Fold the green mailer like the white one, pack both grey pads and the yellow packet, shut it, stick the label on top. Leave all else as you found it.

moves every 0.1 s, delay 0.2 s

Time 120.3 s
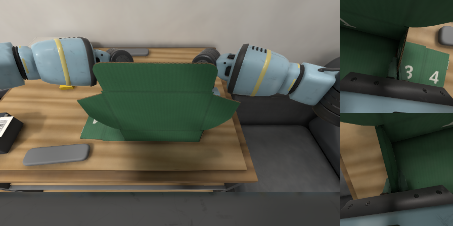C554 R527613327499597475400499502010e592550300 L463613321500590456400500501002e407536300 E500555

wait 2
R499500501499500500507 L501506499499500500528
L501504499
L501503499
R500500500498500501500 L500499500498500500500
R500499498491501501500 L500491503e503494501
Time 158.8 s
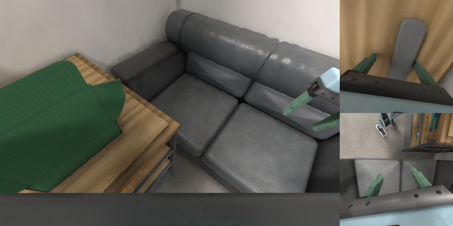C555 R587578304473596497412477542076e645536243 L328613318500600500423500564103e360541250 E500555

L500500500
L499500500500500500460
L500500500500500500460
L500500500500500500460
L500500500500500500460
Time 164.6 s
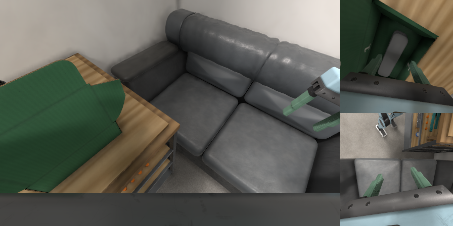C555 R587577304473596497412477542076e645536243 L411587299500600501410500544076e358535247 E500555

L451487462499464499500
L452487463499465500500
L455488465500468500500e506510448
L465490472500475500500e507510461
L476494481499482500500e506506476
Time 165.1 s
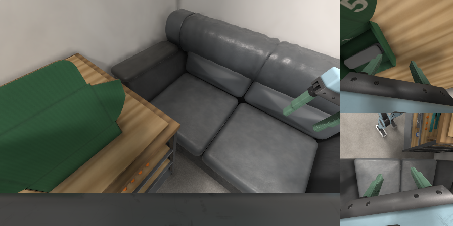C555 R587577304473596498412477542076e645536243 L385579279500600500402500479076e355537212 E500555

L487497491499491501500
hold
L500500500500500500500
hold
B500500501
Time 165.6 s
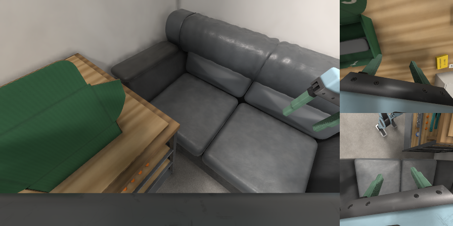C555 R587578304473596497412477542076e645536243 L376577272500600500409500458076e358540200 E500555

B501499506
B502497515
B502496527
B503494538
B505493548
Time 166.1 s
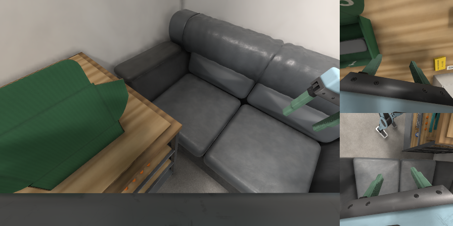C555 R587578304473596498412477542076e645536241 L376577272500600500409500458076e357540201 E500555

B506491556
B506490563
B507489569
B508489574
B508489577
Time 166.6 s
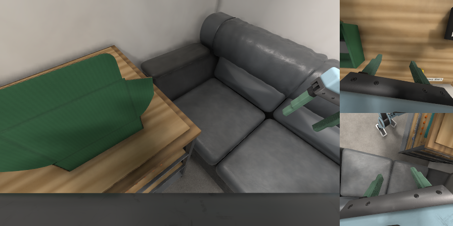C555 R587578304473596497412477542076e645536239 L376577272500600500409500458076e357540203 E500555

B508488579
B508488578
B508489576
B507489572
B507490566
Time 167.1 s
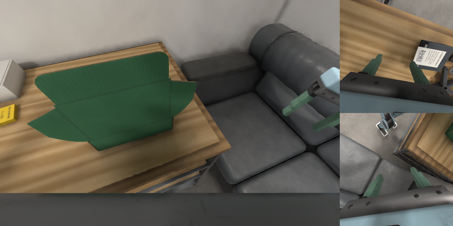C555 R587578304473596497412477542076e645536238 L376577272500600500409500458076e357541204 E500555

B506491560
B505492553
B504493543
B503495533
B502497522
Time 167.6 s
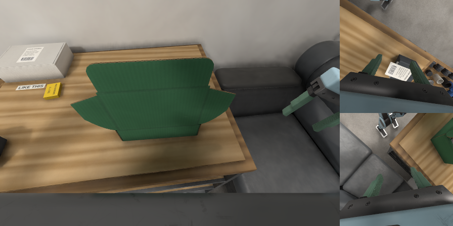C555 R587578304473596497412477542076e645536240 L376577272500600500409500458076e357541202 E500555

B501498512
hold
hold
hold
hold
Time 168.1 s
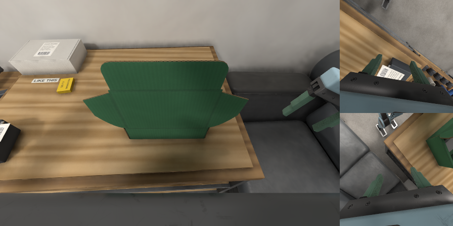C555 R587578304473596497412477542076e645536243 L376577272500600500409500458076e358541200 E500555

L500500504500500500503
L502500526502502500500
L503500549503503501500
L503500561504504501500
L503500562504504501500
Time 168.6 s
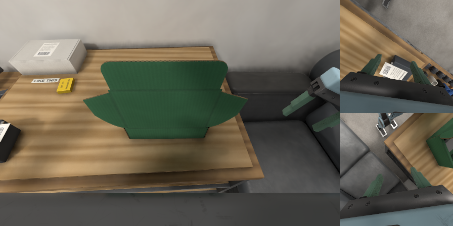C555 R587578304473596498412477542076e645536243 L376577277500600502409501459079e357539204 E500555

L504499561504504502500
L504499560505504502500
L504499561505504501500
L503499562505504501500e510493550
L503499562505504502500e514492549
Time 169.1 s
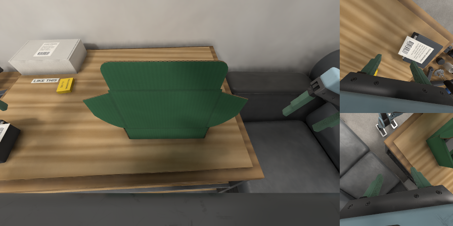C555 R587578304473596498412477542076e645536243 L378577313498600509406501466079e355535233 E500555

L503499561505504502500e517492547
L504500560505504502500
L505501561505503502500
L508509559505504502500
L511517554505504502500
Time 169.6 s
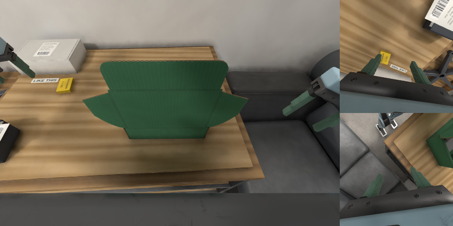C555 R587577304473596498412477542076e645536243 L381577346497599517404501474079e364531260 E500555

L513530541504503502500
L512539528504503502500e517513521
L506536514e508511509
L502527504
L500514500
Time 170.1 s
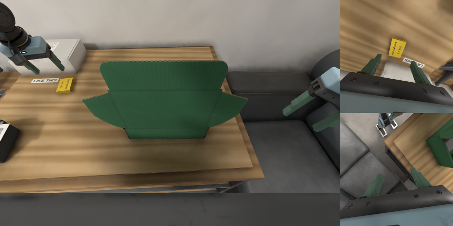C555 R587577304473596498412477542076e645536243 L387592368495597523402500480079e378535279 E500555

L499504500
L499500500
hold
L500502500
L499513503500501500500
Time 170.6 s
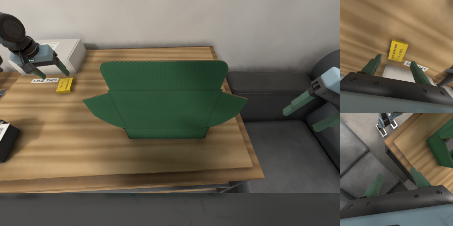C555 R587577304473596498412477542076e645536243 L387597369495597524402500480079e378538280 E500555

L498526505
L497533506500501500500
L496531507500501500500
L498525505
L500516503
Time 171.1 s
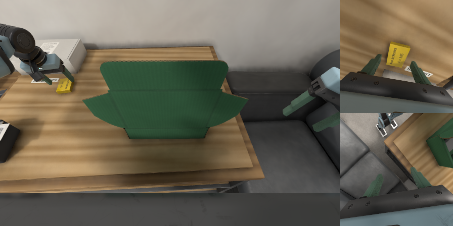C555 R587577304473596497412477542076e645536243 L386608371496597524402500481079e380542282 E500555

L499508502
L500502501
L500500500
L500500500500500500496
hold
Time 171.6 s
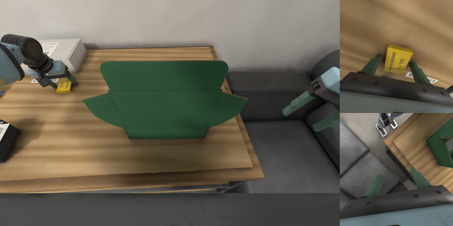C555 R587577304473596498412477542076e645536243 L385614372496597524402500482079e383547284 E500555

L500500500500500500496
hold
hold
L500500500500500500496
hold
L500500500500500500496
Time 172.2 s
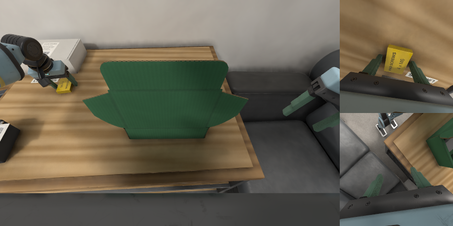C555 R587577304473596497412477542076e645536243 L385614372496597524402500481071e383547284 E500555

hold
L500500500500500500496
hold
L500500500500500500496
hold
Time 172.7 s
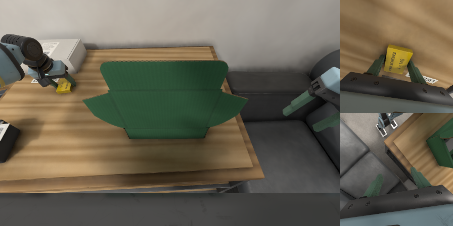C555 R587577304473596497412477542076e645536243 L385614372496597524402500482063e383547284 E500555

L500500500500500500496
hold
L500500500500500500496
hold
L500500500500500500496
L500499500500500500505
L500494500
L500486500
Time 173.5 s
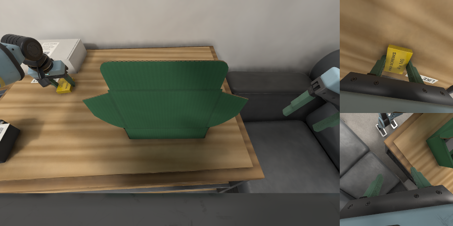C555 R587577304473596497412477542076e645536243 L385614372496597524402500482054e383547284 E500555

L500474499e496485498
L500467499
L500477500
L500492500
hold
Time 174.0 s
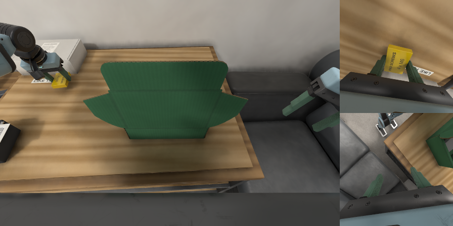C555 R587578304473596498412477542076e645536243 L385605372496597524402500481053e382542283 E500555

hold
L506477498499505501500
L515457495498512502500
L531462489496522504500
L546483484493532505500e503489503
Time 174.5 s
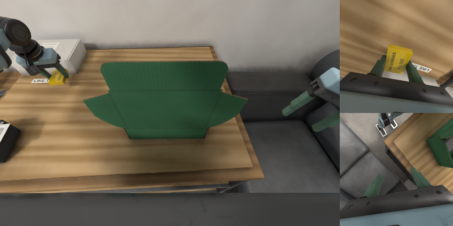C555 R587578304473596497412477542076e645536243 L386599372496597523401500484053e381539283 E500555

L553494483492537504500e507492507
L554498483493537503500e508496507
L554500483494538503500e511498510
L554501482494538502500e513499511
L553501482494537501500e514499511
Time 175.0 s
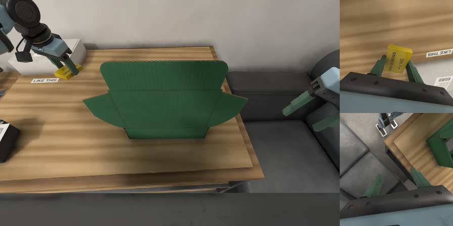C555 R587577304473596497412477542076e645536243 L410588364500599514409494541054e383533284 E500555

L554500482494538500500e517501513
L554500482494537499500e519501513
L554500483495538499500e522499514
L553500483496537498500
L554500482496538497500
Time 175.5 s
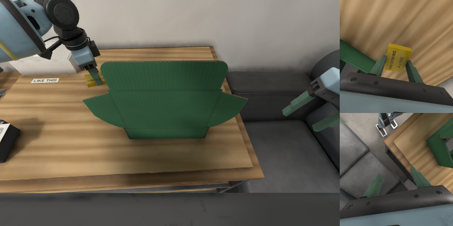C555 R587578304473596498412477542076e645536243 L439588354504600502459500591053e391533291 E500555

L553499483496537496500
L553499483496537495500e530502514
L553500482497537494500e531502513
L554500482497538493500e534504512
L553499482498537492500e535506511
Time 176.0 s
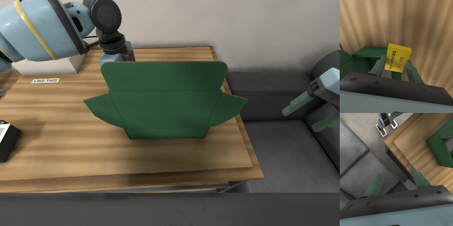C555 R587578304473596497412477542076e645536243 L468588344508599491529507595053e406535299 E500555

L550500483498535492500e535506509
L540500487499528493500
L528499491499519495500
L513500495499509497500
L504500499
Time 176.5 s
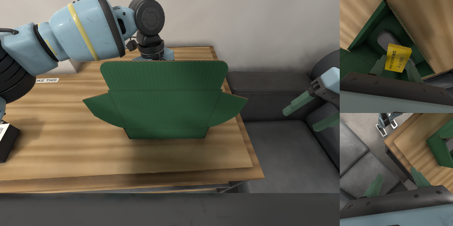C555 R587577304473596497412477542076e645536243 L495588335511597481582502558053e424537304 E500555

hold
hold
L502500494
L504502488
L502514491
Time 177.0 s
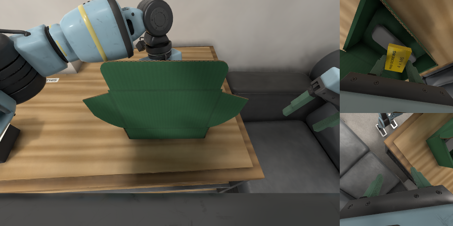C555 R587577304473596498412477542076e645536243 L499588334512597479586500551053e427538304 E500555

L500526497
L500532500e500514499
L500531501e501512499
L500524500
L500516500501501500519
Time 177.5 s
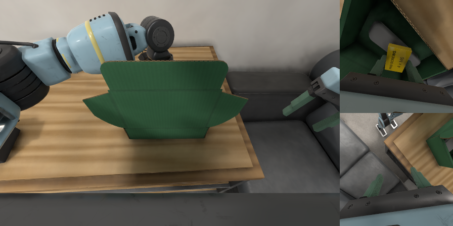C555 R587578304473596497412477542076e645536243 L500597331512597479586500551053e426543304 E500555

L500508500
L500505500500500500500
hold
hold
hold
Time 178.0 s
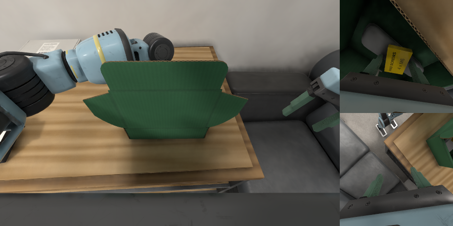C555 R587578304473596497412477542076e645536243 L500605331512597479586500551072e427547304 E500555

hold
R487484501496513507478 L498477501500495500500
R474468501491526514500 L495457501499488500500
R468462501489530517500 L486458501498477500500e479479498
R466466501487529517500 L479474501496467501500e470486494
R461478501484528517500 L473484502494462501500e467492492
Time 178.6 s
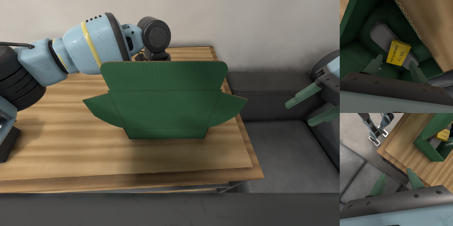C555 R580569305460592498429470564054e645535244 L498593331515597480579500561072e424542304 E500555

R458492502483527517500 L472489502493462500481e465496489
R460509501481526517500 L470491503492462499500e464498487
R465521500481524517500 L470491503491462499500e466499486
R472524500483519515500 L470493502490463499500e468499485
R479520501486514512500 L470493503490463499500
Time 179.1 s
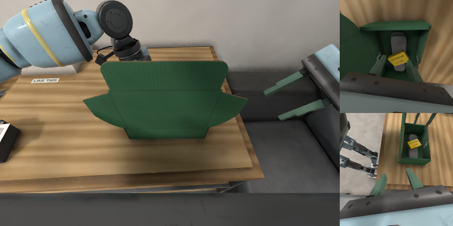C555 R561563305435576500475479595054e644536246 L485586332527595483527510596055e406538299 E500555

R489511501492508507500 L469493503488463499500
R497504500497503502500 L469493502487463498500
L470493502486464498500e473498480
L470493503486464497500e475496480
L470493503485465497500
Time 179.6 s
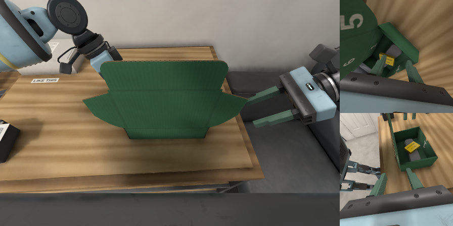C555 R552570306422563501499497600054e644539246 L466581333541590487454532583053e389538290 E500555

L470494502483465497500
L469493502482466497500
L469493502482466496500
L470492500481467496500e482496479
L471492496480467496500
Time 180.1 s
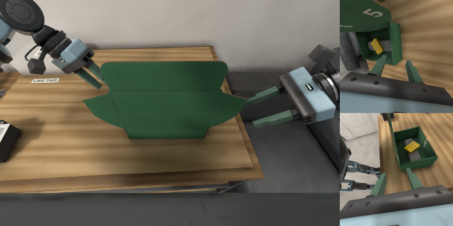C555 R552571306422563501499497600054e644539246 L450578335553584491419553524053e377537279 E500555

L476492488479467496500
L483494479479468495500
L494495473478469494500
L504497470476470494500
L511498470475471494500
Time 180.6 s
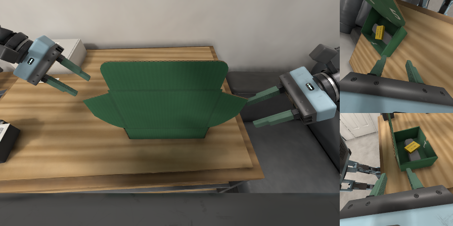C555 R552570306422563501499497600054e644539246 L437573329564577497431555453053e367536265 E500555

L514499470475471494500
L515499471475471493500
L515499471474472493500
L513499474476476493500
L511499479480481494500
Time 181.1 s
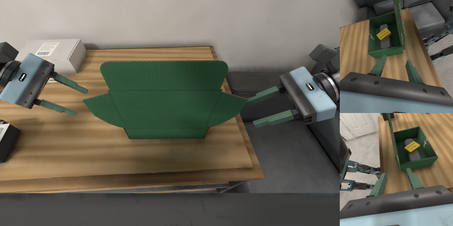C555 R552571306422563501499497600054e644539246 L444572312573568501477526406053e360537250 E500555

L506500488488489496500
L502500496
hold
L500500501500500500500
hold
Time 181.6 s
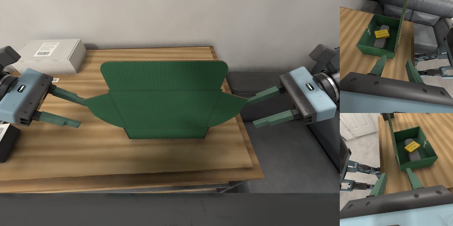C555 R552571306422563501499497600054e644539246 L448572304578563503501503400053e357537243 E500555

hold
hold
hold
R500500499
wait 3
R480500504500500500496 L519500503500500500496e504496515
R460500506500500500480 L538500506499500500480e510494532
R456500505 L543500506
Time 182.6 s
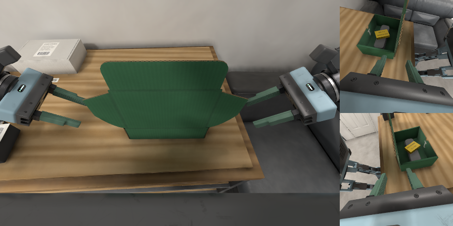C555 R552571305422563501499497600054e644539246 L448572305578563503501503400053e357537243 E500555

R462500501500500500475 L538501502500499500475
R470499499e488498523 L530499499
R479500498500500500480e491497516 L521499499501500500480
R490500500 L510500501
R496501499 L504501500500500500500
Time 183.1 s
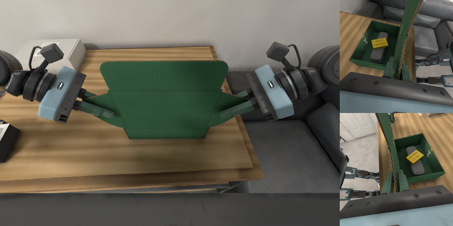C555 R533570307423563501499497600015e637540262 L466572306578563503501502400014e363535258 E500555

hold
R496501498499498501500 L503501500500502500500
R496501499499490501500 L504501500500510500500
R496501499499479500500 L504500500500520501500
R496501499499467500500 L504500499500532501500
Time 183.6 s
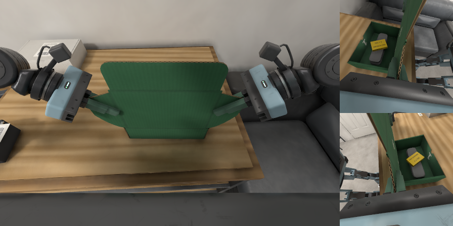C555 R530570308423563501499497600003e636540264 L469572307578563502500503400003e364535261 E500555

R496501499500458500500 L504500499500542501500
R497501499500453500500e456503548 L504500499500547500500
R497501498500452499500 L504500498500548500500e548501550
R498501498500452499500 L504500497500548500500e553498546
R498501498500453500500 L504500497500548500500e557498541
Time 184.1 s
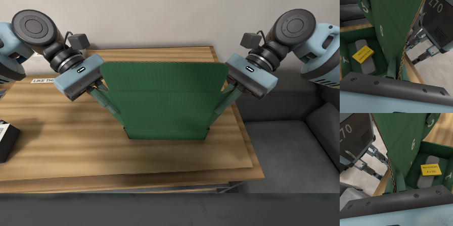C555 R530570307442564450434498575004e622543281 L469572306559565452436501423006e377537278 E500555

R498502498500455500500 L503500498500545500500e557499535
R498502498500461500518e452485522 L504499499500539500518
R498501498500483500500 L503499499500517500500
R499500498500508501533 L501500499500492499536
R500500498500527501500e534500486 L500500499500473499500
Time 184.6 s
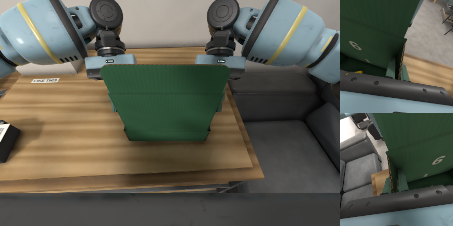C555 R529571307495565424400500507019e593539300 L470572306507565425400500490015e405536298 E500555

R500501500498537502530 L500502501498463498531
R501509505491541506500 L499510504491459493500
R500517509486541511530e546525468 L499518508486459488530e456524466
R493514511490542509500e543516466 L506514512491459490500
R485505510496541504511 L515504512497459495510
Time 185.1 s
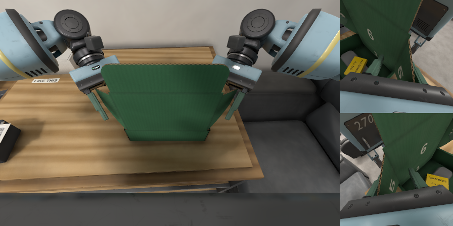C555 R529574308449557435420498560073e609541292 L470575307553557437422502437073e389540290 E500555

R479499509500537502500 L521499510500463498500
R475499509501533501500 L524500510501467499500
R472499508500524501500 L528500509501476499500
R466500505501515501500 L534500506501485499491e505494507
R477501502501507500500 L522501503501493500500e506494508
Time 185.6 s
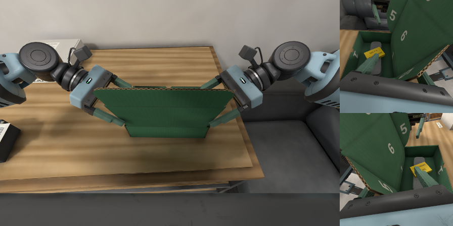C554 R521575313415549479475498597092e627545276 L477577313585549482478502402090e373544273 E500555

R486501501500503500500 L513501500500497500470e506497507
R492502502497501499500 L508502502497499500500
R498503505493501499500 L504503506493500501500
R500504509487500500500 L502504509487500501500
R499507511482500500500 L502507511483500500500
